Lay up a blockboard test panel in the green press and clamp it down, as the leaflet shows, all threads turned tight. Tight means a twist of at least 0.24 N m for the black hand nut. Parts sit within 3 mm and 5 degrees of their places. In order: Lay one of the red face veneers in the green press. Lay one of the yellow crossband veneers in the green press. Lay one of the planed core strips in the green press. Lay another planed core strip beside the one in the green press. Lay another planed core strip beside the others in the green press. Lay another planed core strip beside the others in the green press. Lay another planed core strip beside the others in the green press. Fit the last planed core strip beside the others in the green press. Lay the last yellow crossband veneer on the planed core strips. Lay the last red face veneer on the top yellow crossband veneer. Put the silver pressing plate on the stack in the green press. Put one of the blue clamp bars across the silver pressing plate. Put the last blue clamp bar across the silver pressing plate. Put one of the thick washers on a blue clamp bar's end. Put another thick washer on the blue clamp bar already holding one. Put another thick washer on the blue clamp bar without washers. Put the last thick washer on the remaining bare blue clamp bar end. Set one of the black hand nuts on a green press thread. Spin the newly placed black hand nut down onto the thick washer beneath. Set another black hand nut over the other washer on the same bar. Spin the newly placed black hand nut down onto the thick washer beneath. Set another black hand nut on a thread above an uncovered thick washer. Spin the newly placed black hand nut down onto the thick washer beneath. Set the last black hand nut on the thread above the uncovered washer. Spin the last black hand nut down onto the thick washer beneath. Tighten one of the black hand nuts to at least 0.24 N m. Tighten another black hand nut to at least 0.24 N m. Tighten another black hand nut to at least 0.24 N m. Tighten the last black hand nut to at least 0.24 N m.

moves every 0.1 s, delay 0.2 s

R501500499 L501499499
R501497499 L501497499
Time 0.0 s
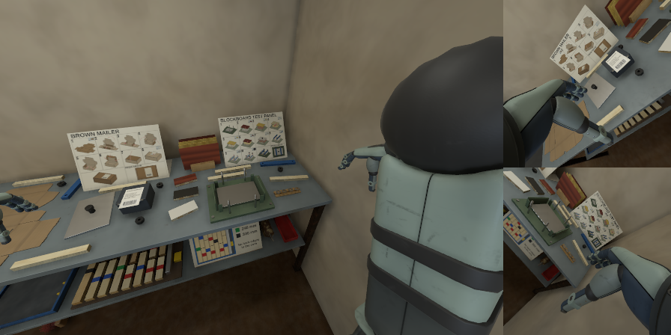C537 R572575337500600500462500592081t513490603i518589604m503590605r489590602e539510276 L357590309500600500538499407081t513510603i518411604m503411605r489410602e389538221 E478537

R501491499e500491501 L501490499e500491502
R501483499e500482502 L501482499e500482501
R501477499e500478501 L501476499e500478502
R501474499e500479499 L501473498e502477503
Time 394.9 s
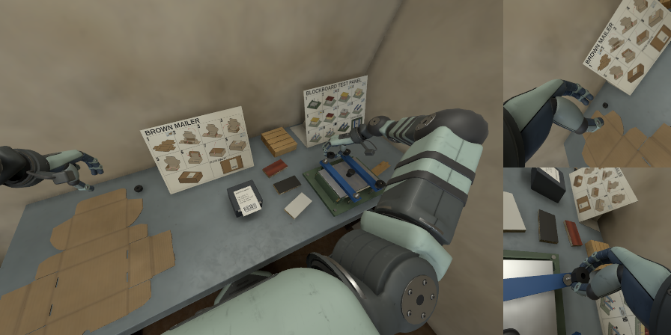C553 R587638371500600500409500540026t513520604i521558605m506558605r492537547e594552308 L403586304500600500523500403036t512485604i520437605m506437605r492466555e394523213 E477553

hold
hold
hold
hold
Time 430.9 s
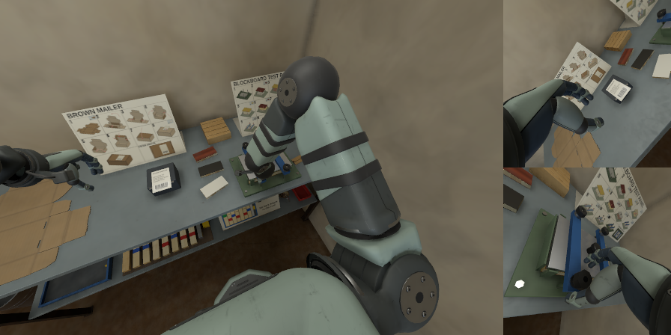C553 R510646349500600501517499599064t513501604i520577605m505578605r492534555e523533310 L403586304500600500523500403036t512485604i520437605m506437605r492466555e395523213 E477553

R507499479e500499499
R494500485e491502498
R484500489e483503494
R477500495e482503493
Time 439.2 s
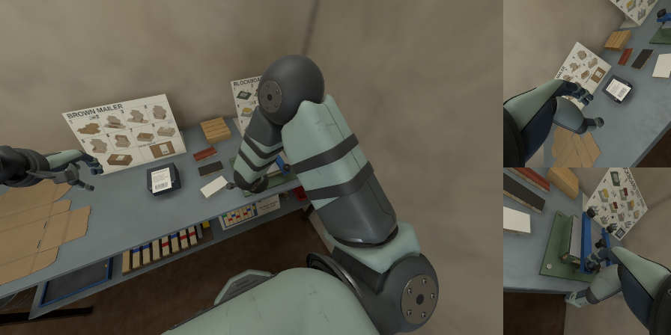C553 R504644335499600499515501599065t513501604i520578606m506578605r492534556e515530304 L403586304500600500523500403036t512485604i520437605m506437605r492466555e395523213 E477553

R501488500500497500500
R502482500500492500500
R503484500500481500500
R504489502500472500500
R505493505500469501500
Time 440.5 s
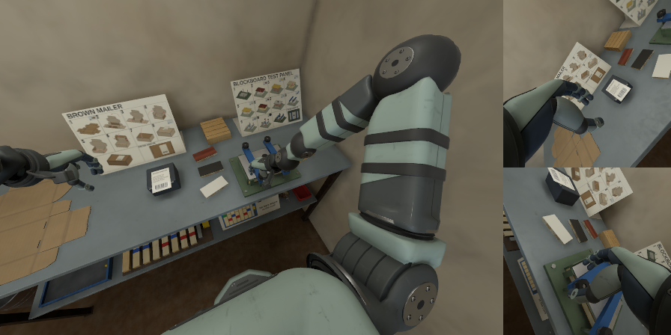C553 R507636340500600499425500566050t513509604i520571606m505571605r492534556e560527311 L403586304500600500523500403036t512485604i520437605m506437605r492466555e394523213 E477553

R505502506500468500500t500503500i500498500r500499500
R505501506500468500500t500499500i500499500r500500501
R505501505500468500500
R505503505500470500500
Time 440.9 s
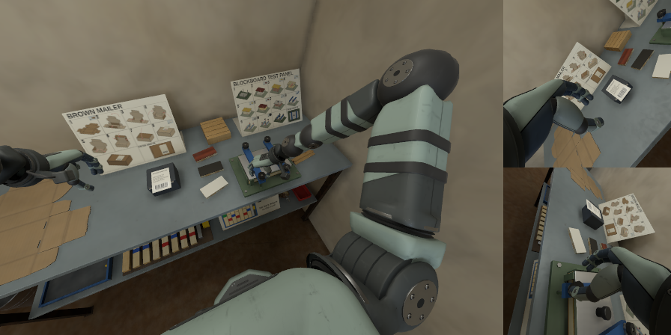C553 R509637343500600500402500522044t513512604i520569605m505568605r492533555e564532313 L403586304500600500523500403036t512485604i520437605m506437605r492466555e394523213 E477553

R505503506500474500500
R504502504500481500500
R502501502500489500500
R501500501500494500500
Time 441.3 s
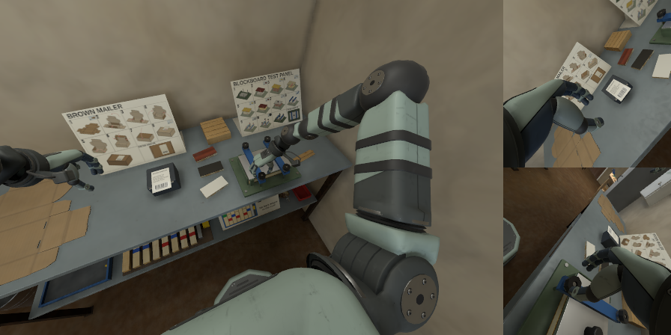C553 R511639346500600500403500477044t513512604i520568605m505568605r492534556e560537317 L403586304500600500523500403036t512485604i520437605m506437605r492466555e395523213 E477553

hold
R501499499500499500500
hold
hold
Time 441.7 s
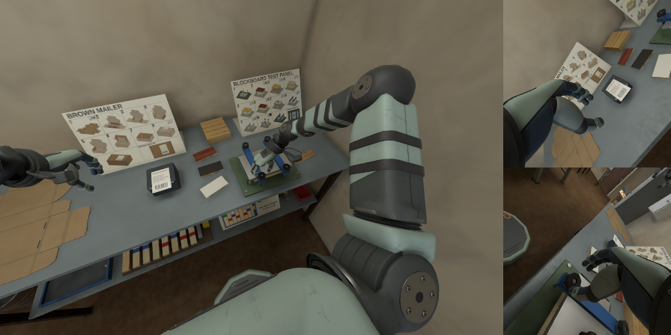C553 R511639347500600500406500465044t513512604i520568605m505568605r492534556e558539318 L403586303500600500523500403036t512485604i520437605m506437605r492466555e395523213 E477553

hold
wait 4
R500500500500499500500
R500505502500493501500
R500511504500486501500
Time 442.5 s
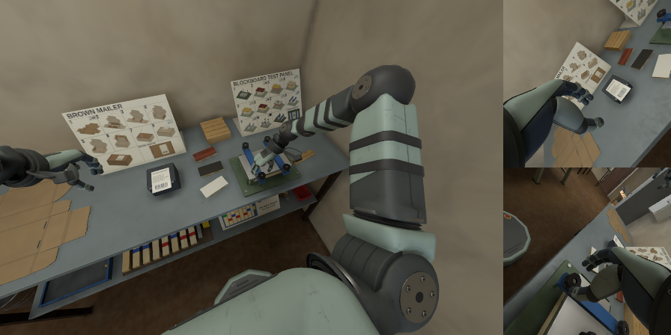C553 R511639347500600500406500465044t513512604i520568605m505568605r492534556e558539318 L403586303500600500523500403036t512485604i520437605m506437605r492466555e395523213 E477553

R500516504500483500500i500499500m500499500
R500517501500484500500
R499511499500490500500
hold
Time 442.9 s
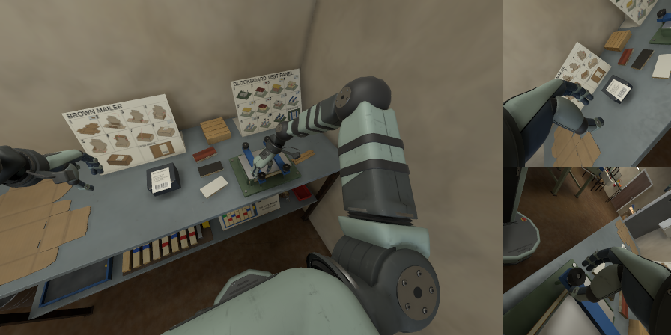C553 R511645349500600500416499446043t513512604i520567605m505568605r492534556e554545321 L403586304500600500523500403036t512485604i520437605m506437605r492466555e395523213 E477553

R501499498
Rt500501500i500498500m500498500
Rt500505500i500495500m500495500
hold
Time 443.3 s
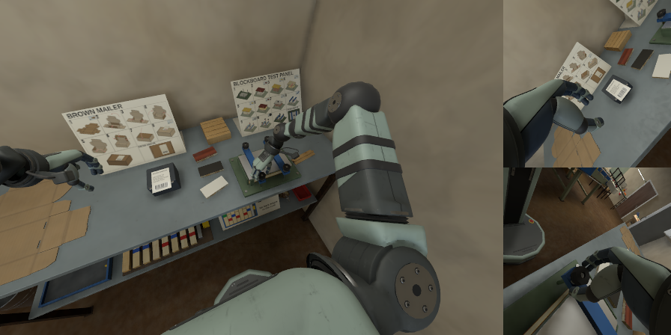C553 R511647349500600500419499442043t513512604i520567605m505567605r492534556e552548323 L403586303500600500523500403036t512485604i520437605m506437605r492466555e395523213 E477553

Rt500504500i500495500m500495500
Rt500504500i500495500m500495500
Rt500504500i500495500m500495500
Ri500501500m500495500
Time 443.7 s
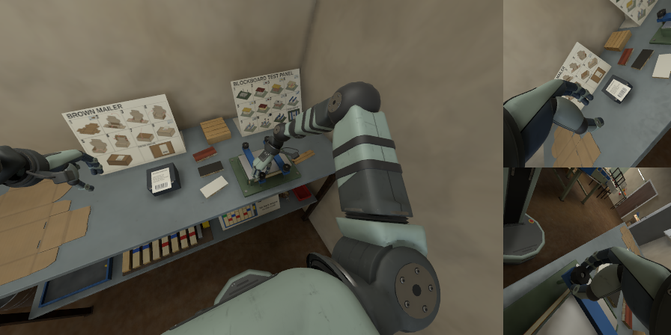C553 R511647349500600500419499442033t513516604i520562605m505561605r492534556e552548323 L403586303500600500523500403036t512485604i520437605m506437605r492466555e395523213 E477553

Rt499504500i500501500m501500500
Rt500505499i500495499m500497499r500500499
Rt501515496i499489498m500491497r500500498
Rt502520494i499487497m500487495r500500497
Rt502521493i498487497
Rt502524492i498486496m500487495r500500498
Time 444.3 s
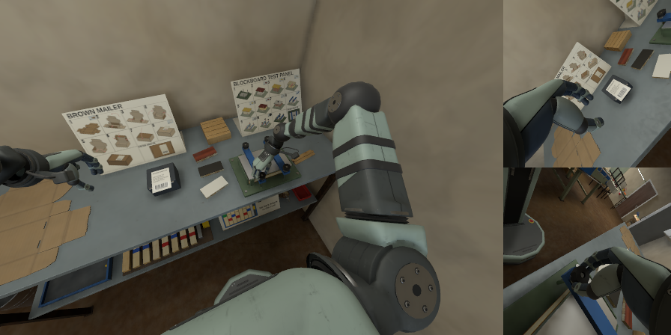C553 R511647349500600500419499442026t513521604i520560605m505558606r492534555e552548323 L403586303500600500523500403036t512485604i520437605m506437605r492466555e395523213 E477553

Rt502526490i498484495m499486494r500500498
Rt503527489m499485493r500500498
Rr500500498
R501499499500506500500m500486494r500500498
R501499499500517500500
R501499498501529500500t502524492i498485496m501488496r500500498
